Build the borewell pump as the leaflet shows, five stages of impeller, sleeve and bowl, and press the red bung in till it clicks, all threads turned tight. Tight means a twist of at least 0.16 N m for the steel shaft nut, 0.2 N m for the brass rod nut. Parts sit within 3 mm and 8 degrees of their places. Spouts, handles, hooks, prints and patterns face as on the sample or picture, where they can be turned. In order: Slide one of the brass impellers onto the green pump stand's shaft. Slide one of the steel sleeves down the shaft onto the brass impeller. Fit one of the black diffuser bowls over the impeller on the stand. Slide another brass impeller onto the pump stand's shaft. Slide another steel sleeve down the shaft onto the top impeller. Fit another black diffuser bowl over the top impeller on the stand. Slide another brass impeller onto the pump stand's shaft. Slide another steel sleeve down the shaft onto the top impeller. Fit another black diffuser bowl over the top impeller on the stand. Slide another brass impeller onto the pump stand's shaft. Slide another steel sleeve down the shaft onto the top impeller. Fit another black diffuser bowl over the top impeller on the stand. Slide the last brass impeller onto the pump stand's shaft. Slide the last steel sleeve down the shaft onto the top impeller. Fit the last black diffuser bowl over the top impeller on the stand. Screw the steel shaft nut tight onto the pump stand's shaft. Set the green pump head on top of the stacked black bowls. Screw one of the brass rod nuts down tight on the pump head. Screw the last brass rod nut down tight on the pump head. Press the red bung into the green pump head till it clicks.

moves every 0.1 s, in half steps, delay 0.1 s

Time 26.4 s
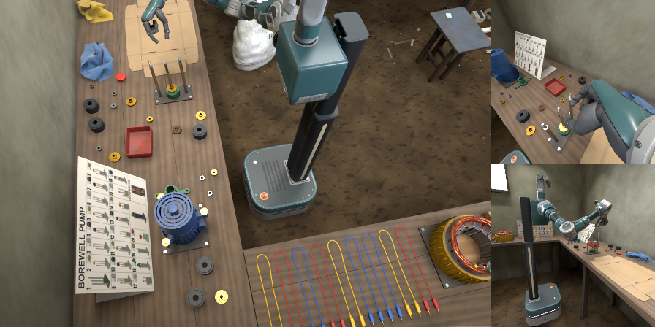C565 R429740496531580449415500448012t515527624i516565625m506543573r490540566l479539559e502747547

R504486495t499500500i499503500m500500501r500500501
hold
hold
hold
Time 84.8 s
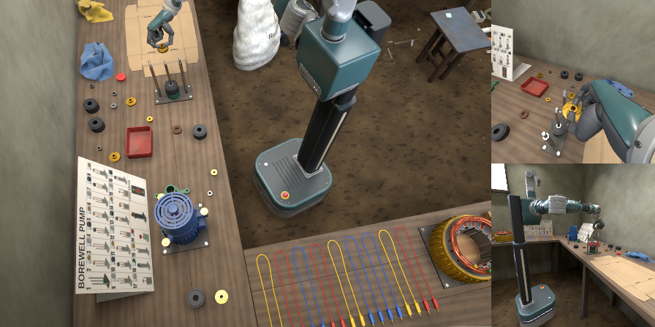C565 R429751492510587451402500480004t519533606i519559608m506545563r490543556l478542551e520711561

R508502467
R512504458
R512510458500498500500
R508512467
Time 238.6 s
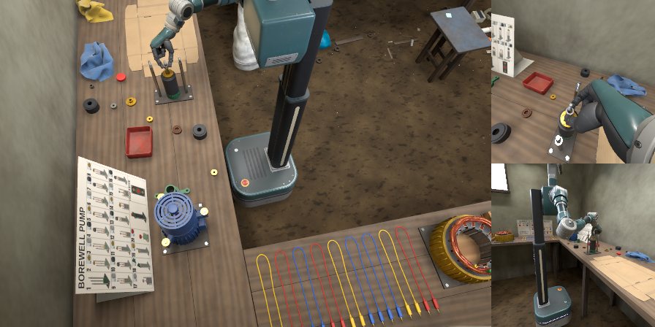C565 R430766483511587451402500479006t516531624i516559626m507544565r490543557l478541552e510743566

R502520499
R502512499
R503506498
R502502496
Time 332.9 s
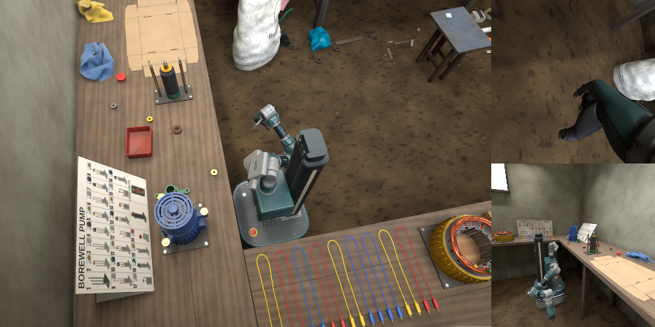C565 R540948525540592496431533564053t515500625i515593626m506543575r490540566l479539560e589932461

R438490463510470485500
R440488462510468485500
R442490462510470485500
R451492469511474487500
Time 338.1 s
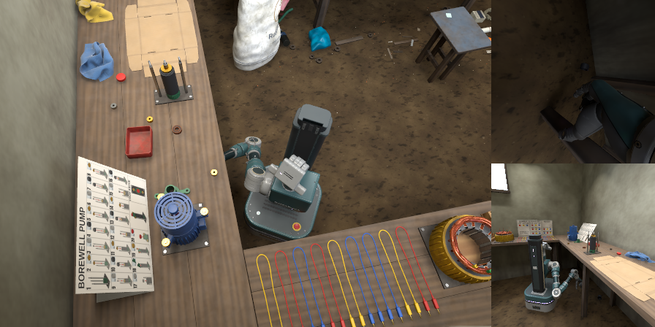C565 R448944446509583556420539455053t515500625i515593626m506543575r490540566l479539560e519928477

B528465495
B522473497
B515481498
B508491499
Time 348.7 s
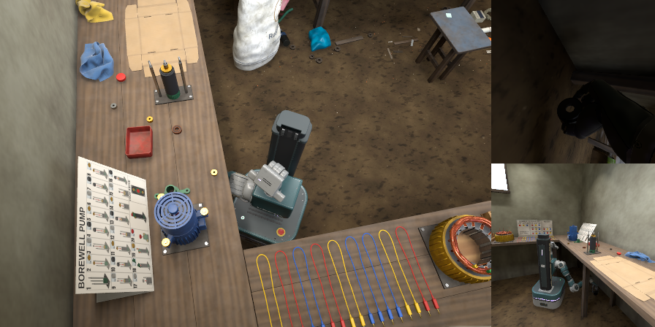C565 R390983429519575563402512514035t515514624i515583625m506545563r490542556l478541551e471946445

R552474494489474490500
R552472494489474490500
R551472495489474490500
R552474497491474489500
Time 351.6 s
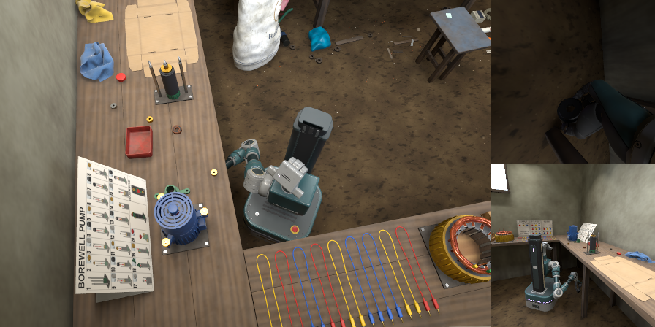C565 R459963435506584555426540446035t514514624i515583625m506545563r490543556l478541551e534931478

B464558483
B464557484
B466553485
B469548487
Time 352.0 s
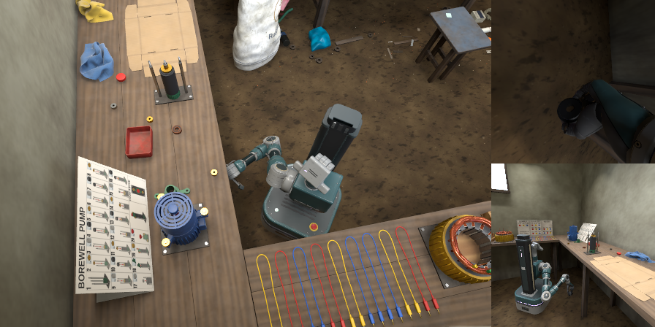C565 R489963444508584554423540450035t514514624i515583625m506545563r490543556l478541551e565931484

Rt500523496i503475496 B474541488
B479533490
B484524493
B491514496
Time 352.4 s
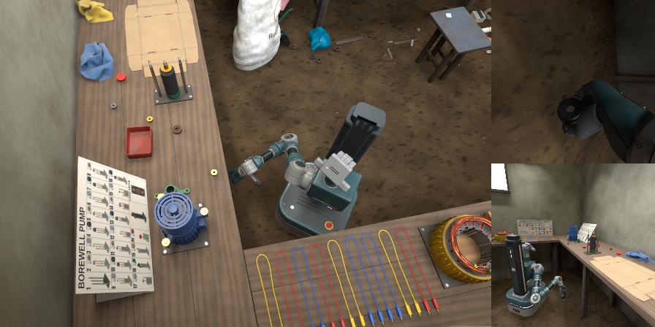C565 R509963450510584554422540452035t513514624i516583626m506545563r490543556l478541551e585931487

B498504497
Rt504523496 B505497492
B510493482
B516491470
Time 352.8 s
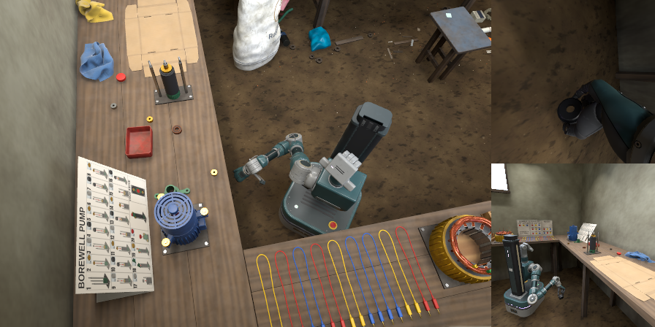C565 R511963451511584554421540454035t513514624i516583626m506545563r490543556l478541551e586931487

B522488458
B527485448
B531482440
B534479433
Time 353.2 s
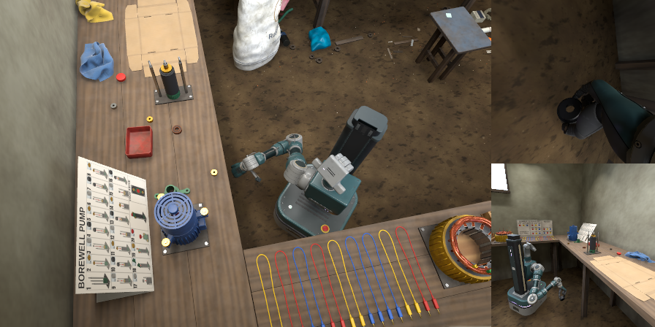C565 R508963460518584552416540464035t514514624i516583626m506545563r490543556l478541551e587931486

B538477426
B540475421
B542474418
B542473417
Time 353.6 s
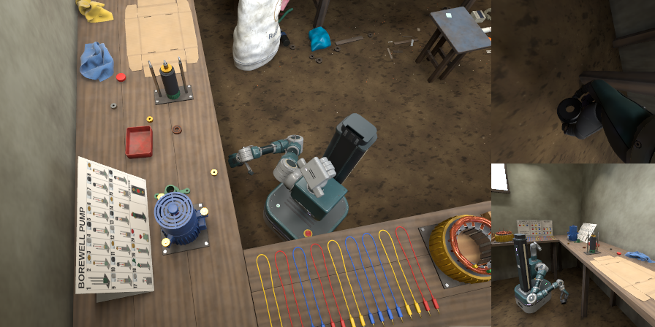C565 R505963476528584547410540483035t514514624i516583626m506545563r490543556l478541551e587931484

B542473417
B541474419
B540475423
B537477428
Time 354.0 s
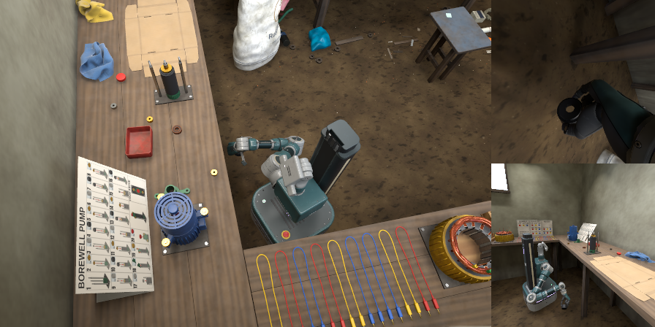C565 R505963493539584539409540505035t514514624i516583626m506545563r490543556l478541551e587931482

B534479434
B530482442
B526485451
Rt503524496i501476496 B520489461
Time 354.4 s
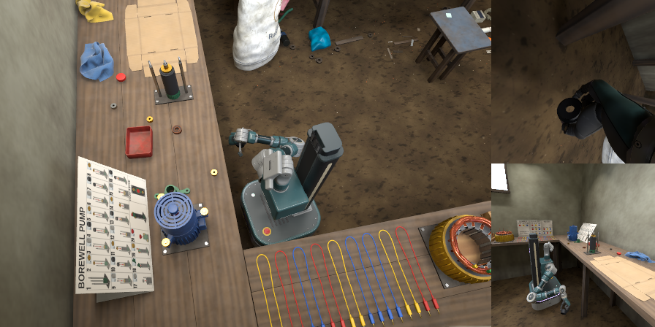C565 R508963507545584531411540521035t514514624i516583626m506545563r490543556l478541551e586931481

B514492472
B509495483
hold
hold
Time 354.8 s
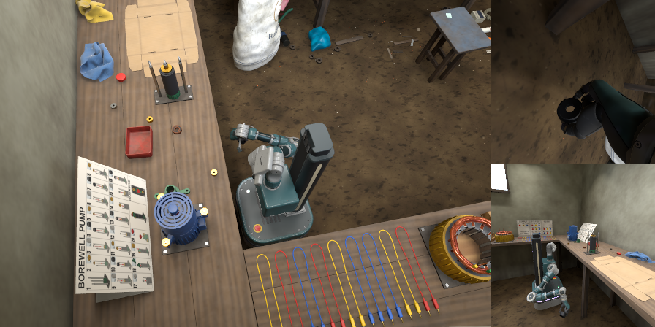C565 R510963512547584528413540528035t515514624i514583625m506545563r490543556l478541551e586931480

hold
hold
hold
hold
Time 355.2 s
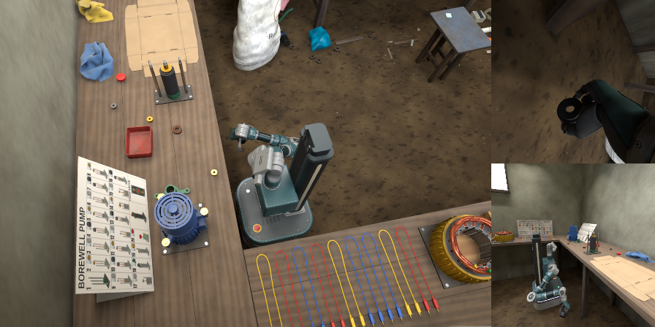C565 R510963511547584528413540528035t515514624i514583625m506545563r490543556l478541551e586931480

R500494500
R500488500e500490500
R499482498e500480500
R499476498e499474498
R500468500e500468500
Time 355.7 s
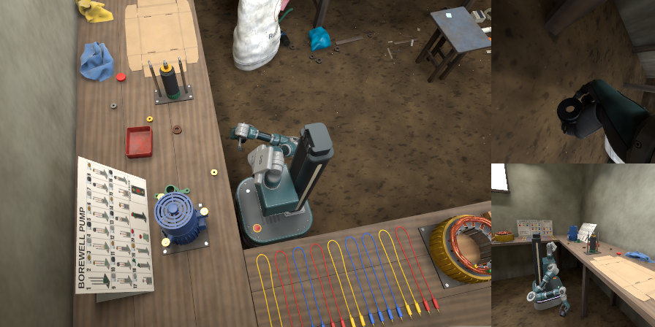C565 R509960511547584528413540528035t515514624i514583625m506545563r490543556l478541551e586928480

R500462500e500462500
R500456500e500458500
R500450500e498456501
R499444498e498454504
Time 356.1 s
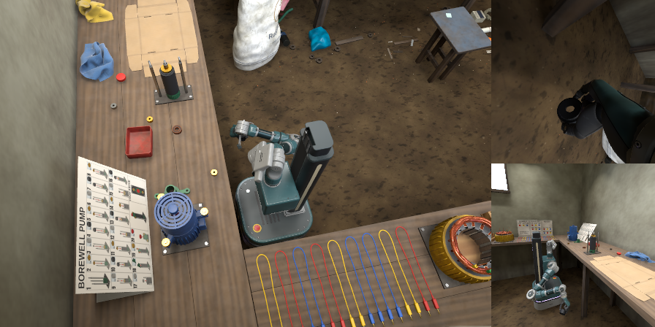C565 R510952512547584528413540528035t515514624i514583625m506545563r490543556l478541551e586919480

R499448498e498454504
R500452500t501524495i503476496e499456503
R500458500e500458500
R500456500e500458500
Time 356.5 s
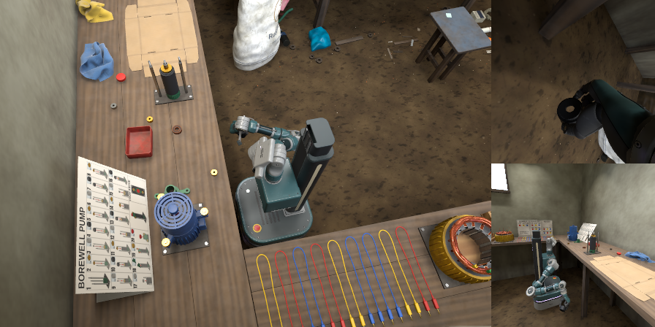C565 R510941512547584528413540528035t515514624i515583625m506545563r490543556l478541551e586910481

R499460498e499458498
R499458498e500456500
R500456500e500456500
R500452500e500456500
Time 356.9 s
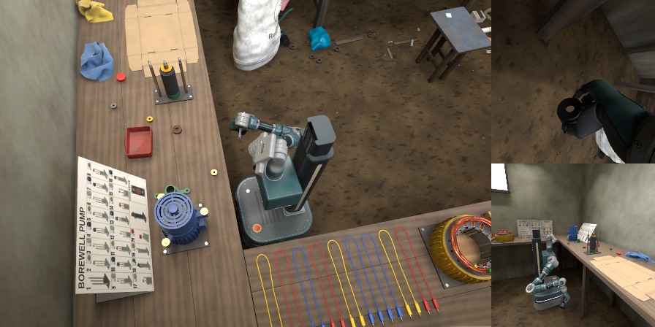C565 R509933511547584528413540528035t515514624i516583625m506545563r490543556l478541551e586901481

R500452500e498456501
R499456498e500456500
R499458498e500456500
R499456498e500456500
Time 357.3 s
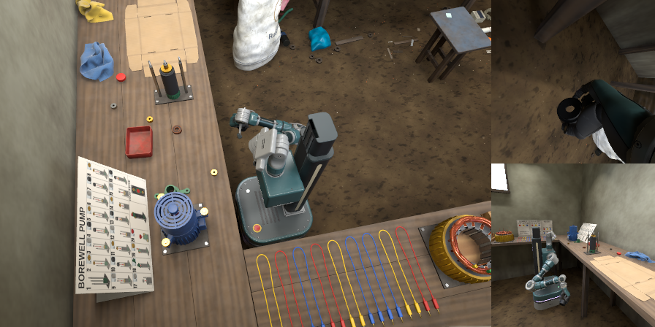C565 R509923512547584528413540528035t515514624i516583625m506545563r490543556l478541551e586892481

R500454500e500456500
R500456500e500456500
R499454498e500456500
R499456498e500456500
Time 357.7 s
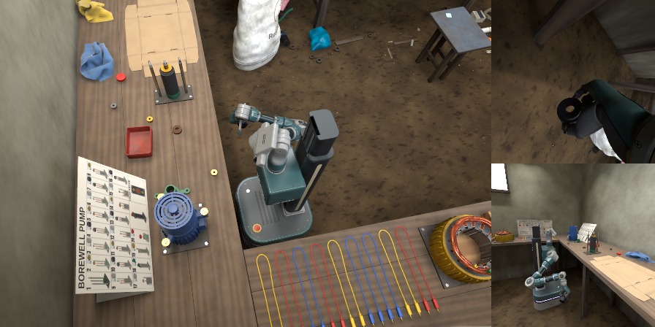C565 R510914512547584528413540528035t515514624i516583625m506545563r490543556l478541551e586882481

R499456498e500456500
R500456500e500456500
R500454500e500456500
R499454498e498456501
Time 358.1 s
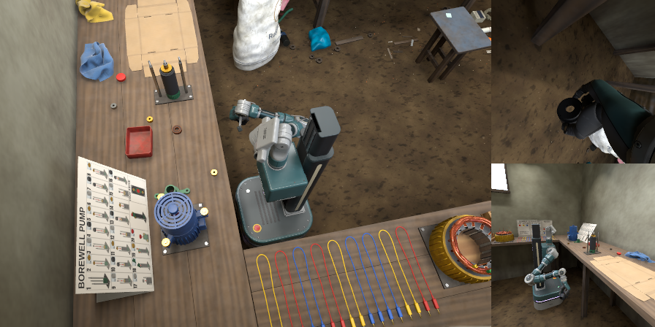C565 R510905512547584528413540528035t515514624i516583625m506545563r490543556l478541551e586873481

R499456498e500456500
R499454498e500456500
R500454500e500456500
R499452498e499456503
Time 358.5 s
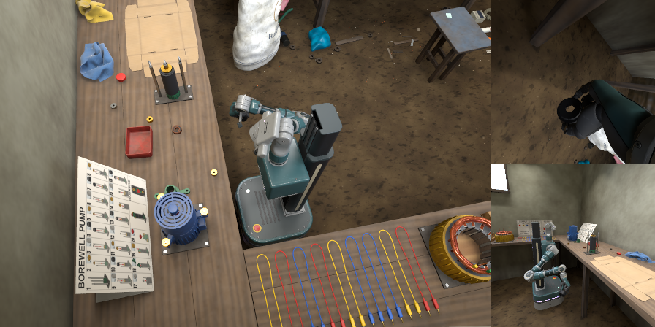C565 R509895512547584528413540528035t515514624i516583625m506545563r490543556l478541551e586864481

R499458498e500456500
R499456498e500456500
R500456500e500456500
R500456500e500456500
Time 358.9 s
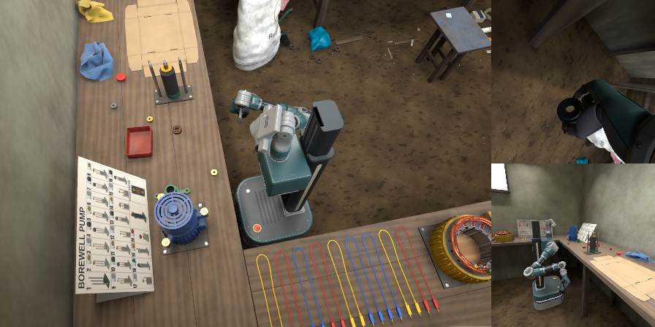C565 R509886512547584528413540528035t515514624i516583625m506545563r490543556l478541551e586855481

R499456498e500456500
R499454498e500456500
R499452498e498456501
R499454498e500456500
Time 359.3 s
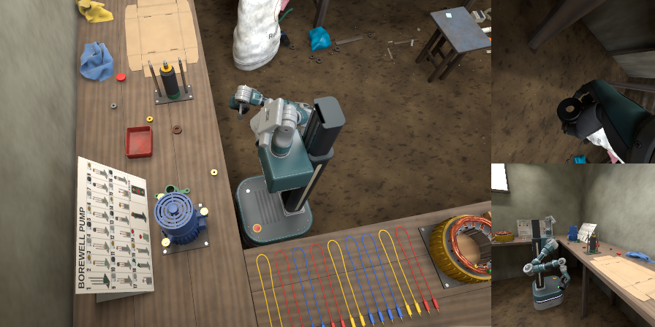C565 R510877512547584528413540528035t515514624i516583625m506545563r490543556l478541551e586846481

R499454498e500454500
R499458498e500454500
R499462498e502456499
R499468498e502460496
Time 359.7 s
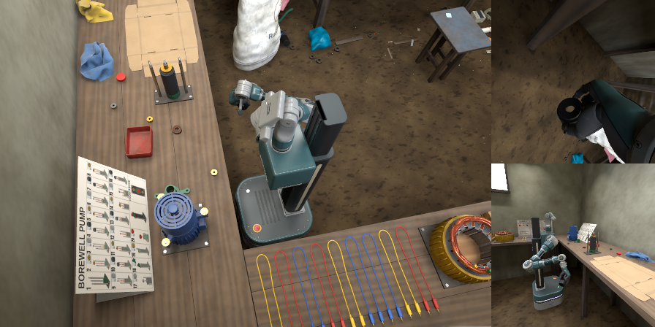C565 R509868512547584528413540528035t515514624i516583625m506545563r490543556l478541551e586836480

R500472500e501468497
R501480497e500480500
R501488497t503523496e500490500
hold
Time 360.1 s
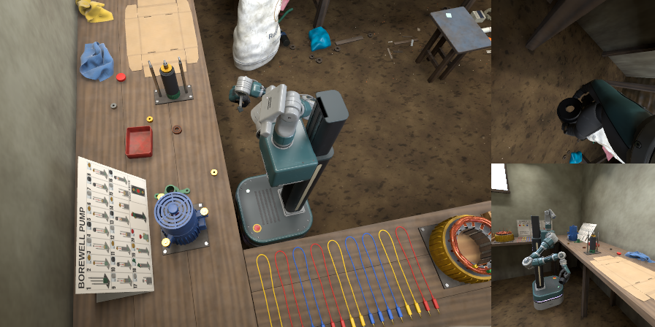C565 R510863512547584528413540528035t515514624i516583625m506545563r490543556l478541551e586831480

hold
hold
hold
R497496499
R499494498
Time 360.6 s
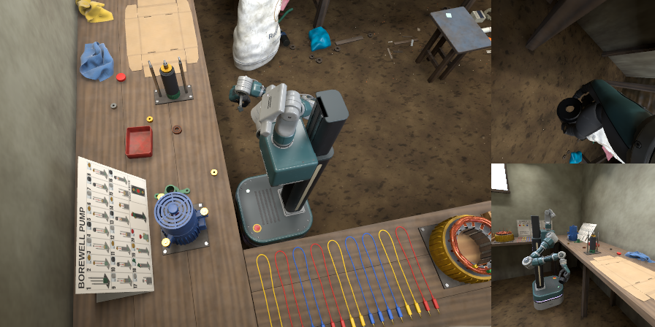C565 R510863512547584528413540528035t516514624i516583625m506545563r490543556l478541551e586831480

R499488498e498488501
R499480498e500480500
R499472498e500472500
R499466498e500468500
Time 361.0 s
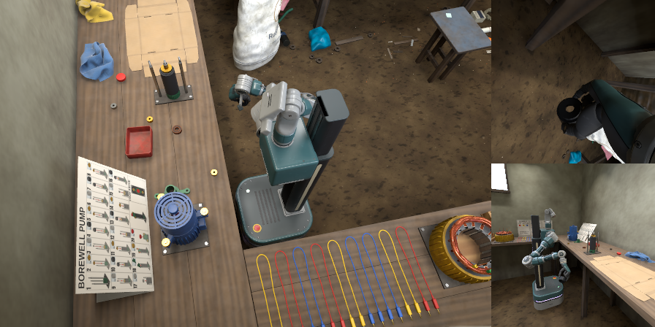C565 R510859512547584528413540528035t516514624i516583625m506545563r490543556l478541551e586828480

R499460498e500460500
R499454498e499456503
R499448498e499454505
R499446498e499456505
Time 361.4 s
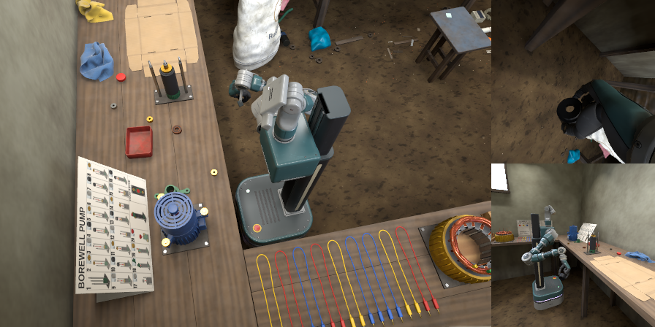C565 R510850512547584528413540528035t516514624i516583625m506545563r490543556l478541551e586819480

R499450498e498456504
R499456498e498458501
R499456498e500458500
R499456498e500458500
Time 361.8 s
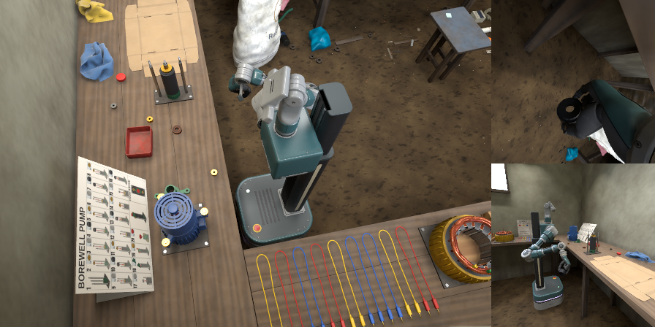C565 R510840512547584528413540528035t516514624i516583625m506545563r490543556l478541551e586810481

R499456498e498456501
R499454498e498456501
R499454498e498454501
R499456498t501524496e500454500
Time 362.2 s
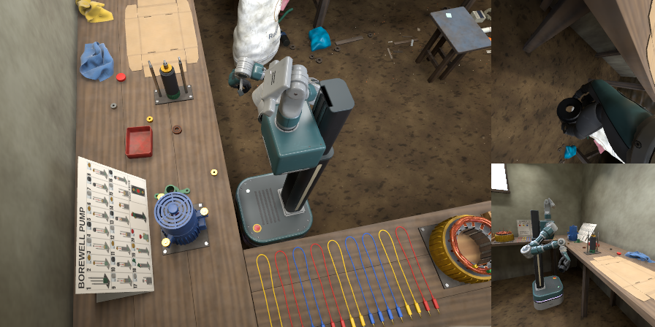C565 R510831512547584528413540528035t516514624i516583625m506545563r490543556l478541551e586801481

R499456498e500454500
R499452498e498454501
R499450498e499454503
R499452498e499456503
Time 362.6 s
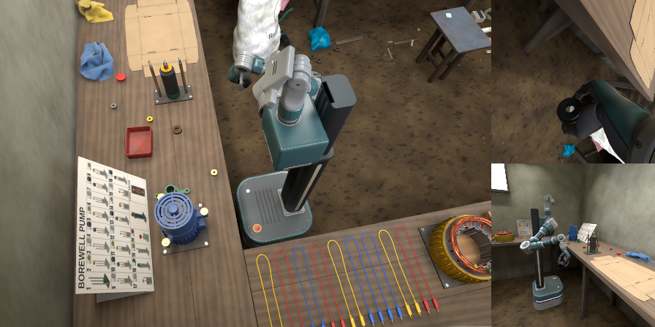C565 R509821512547584528413540528035t515514624i516582625m506545563r490543556l478541551e586791481

R499456498e500458500
R499458498e500456500
R499456498e500456500
R499456498e500456500
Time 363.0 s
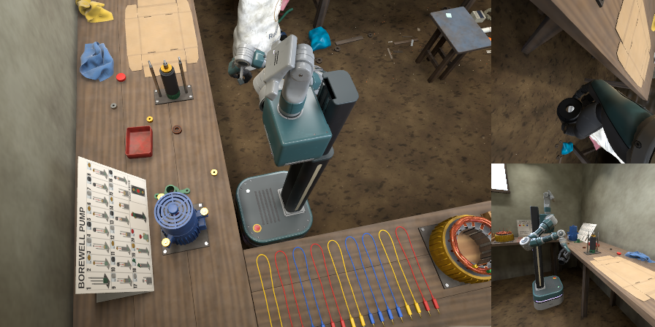C565 R510812512547584528413540528035t515514624i516582625m506545563r490543556l478541551e586782481

R499454498e498454501
R501452497e499454503
R499454498e499456503
R499456498e498458501
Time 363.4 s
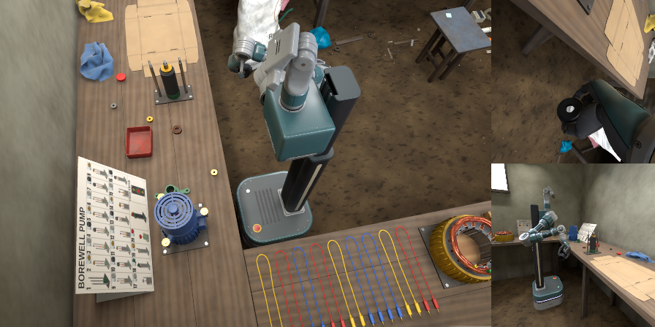C565 R510803512547584528413540528035t515514624i516582625m506545563r490543556l478541551e586773481

R498458497e498458501
R498458497e498458501
R499456498e498456501
R499454498e498456501
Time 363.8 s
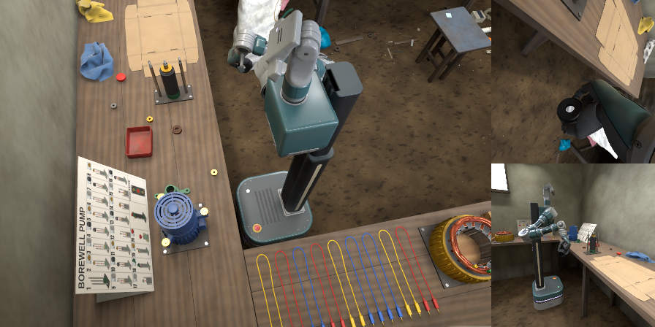C565 R510794512547584528413540528035t515514624i516582625m506545563r490543556l478541551e586764481

R499456498e500456500
R499456498e500456500
R499456498e498454501
R498452497e499454503
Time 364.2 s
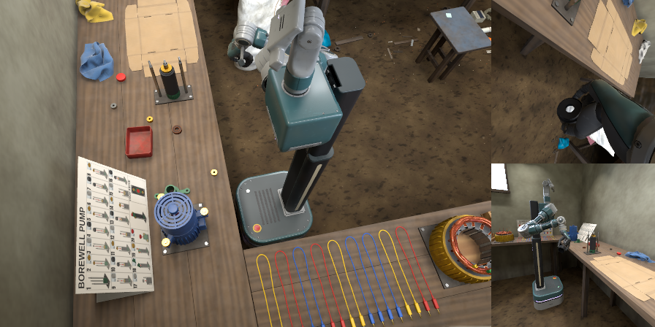C565 R510785512547584528413540528035t515514624i516582625m506545563r490543556l478541551e586754481

R498454497e499454503
R499454498e500456500
R499460498e501456497
R499466498e502456496
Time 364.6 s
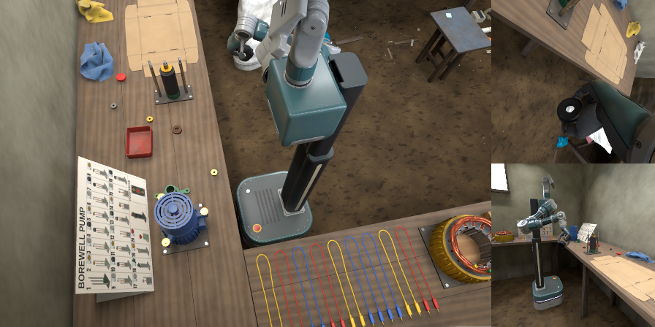C565 R510776512547584528413540528035t515514624i516582625m506545563r490543556l478541551e586745480

R498474497e501466497
R500480496e500480500
Re499492503
R499494498
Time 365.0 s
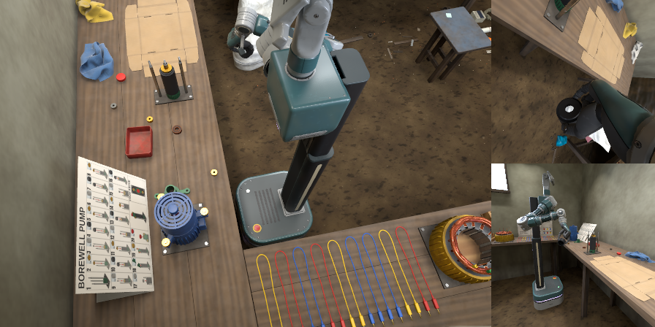C565 R510772512547584528413540528035t515514624i516582625m506545563r490543556l478541551e586740480

hold
hold
hold
R497492499498500501500
R493484504495500503500
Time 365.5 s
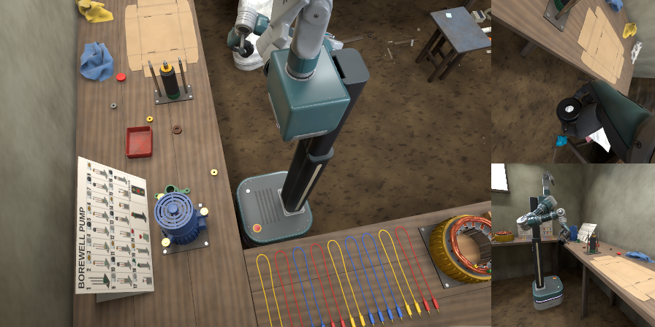C565 R510771512547584527413540527035t515514624i516582625m506545563r490543556l478541551e586740480

R489472509492498507500
R483462515489498509500
R476450519484498512500
R469444523479498515500
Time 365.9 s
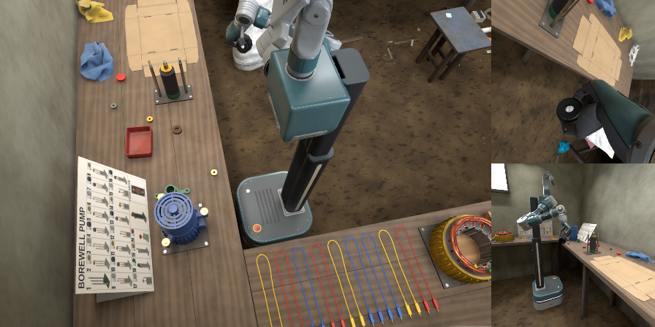C565 R506764515541589521410537523035t515514624i516582625m506545563r490543556l478541551e583740484

R465440523477496516500
R461440521474496515500
R454444516474496515500
R449450512473494514500
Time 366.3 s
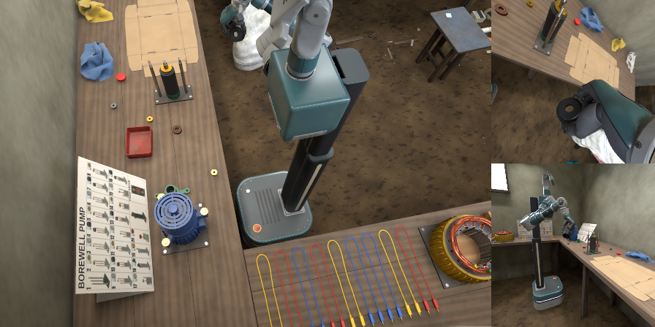C565 R498753519530595505405529515035t515514624i516582625m506545563r490543556l478541551e574739493

R444454508473494514500
R440458506473494514500e451476546
R436464501472494512500e458464546
R431468497472492512500e453470542
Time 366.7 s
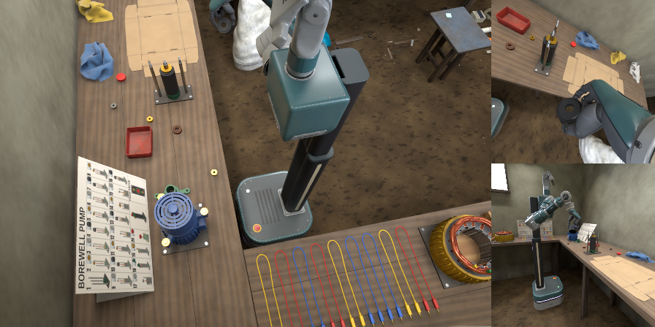C565 R485744520521597487403522505034t515514624i516582625m506545563r490543556l478541551e563735502

R424474490472492512500
R416478485471492510500
R412484478471492510500
R409490473471492510500
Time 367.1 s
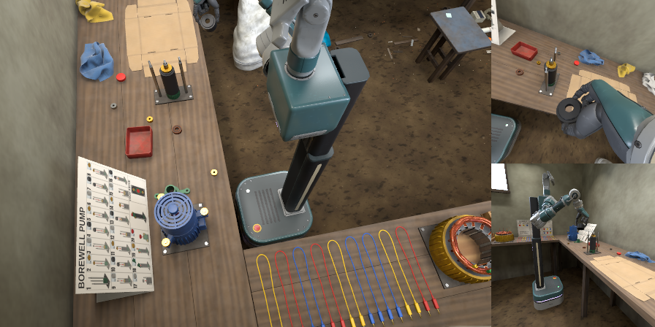C565 R468739517515593468401515495034t515514624i516582625m506545563r490543556l478541551e550732509

R407496465473490509500
R405500462472490508500
R405508454474490507500
R406514449475492506500
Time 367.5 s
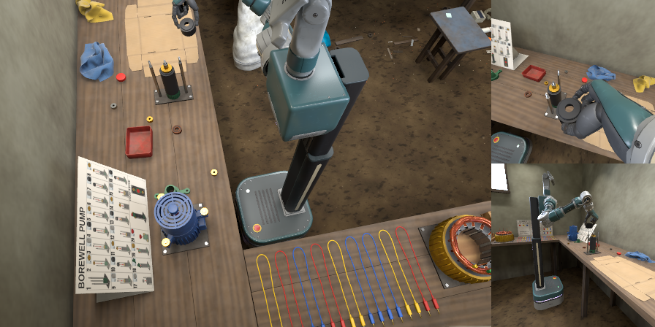C565 R448739509514586451401508485034t515514624i516582625m506545563r490543556l478541551e536730512

R413518445477492504500
R419520443480492505500
R433518447484494505500
R448516456486496504500
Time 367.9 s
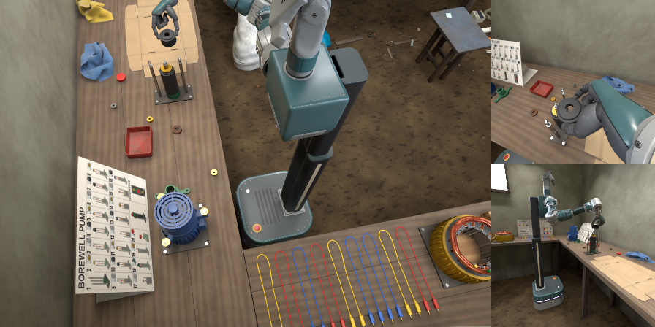C565 R431743498515578440402503478034t515514624i516582625m506545563r490543556l478541551e524728513

R467512468
R480508479495498503500
R493502488
hold
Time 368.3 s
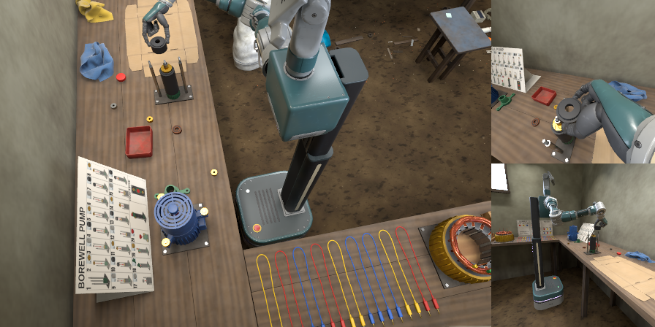C565 R426745493515576436403500477034t515514624i516582625m506545563r490543556l478541551e519728513

hold
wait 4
R504498495
hold
hold
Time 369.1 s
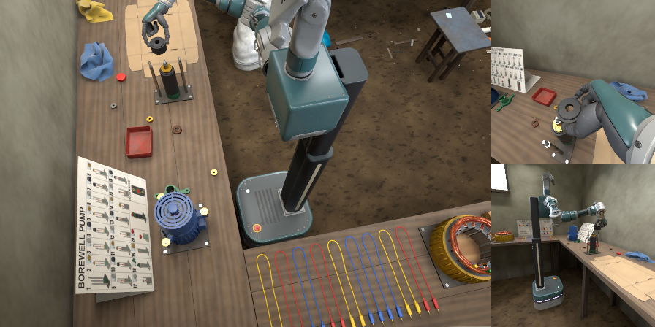C565 R426745493515576436403500477034t515514624i516582625m506545563r490543556l478541551e520728512

hold
R507500491
R513502483500502500500
R519504470500504500500
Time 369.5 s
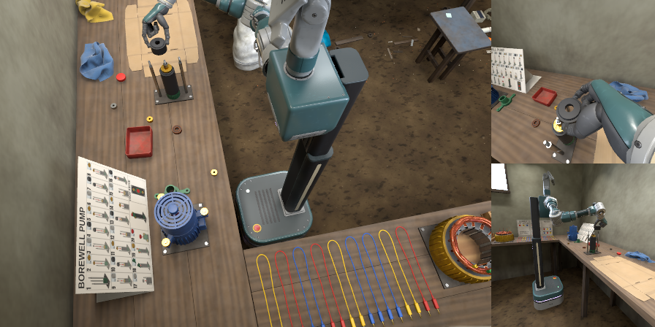C565 R427745491515576436403500477034t515514624i516582625m506545563r490543556l478541551e521729512

R524508462500504500500
R523510461
R518514468500502500500
R512518481
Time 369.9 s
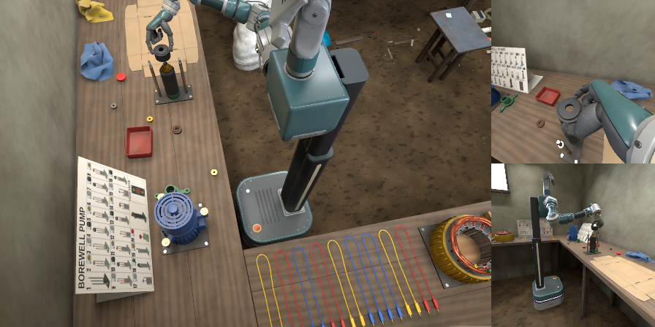C565 R431748484514576436402500479034t515514624i516582625m506545563r490543556l478541551e526734510

R507522491
R505528497
R503532498
R502536499
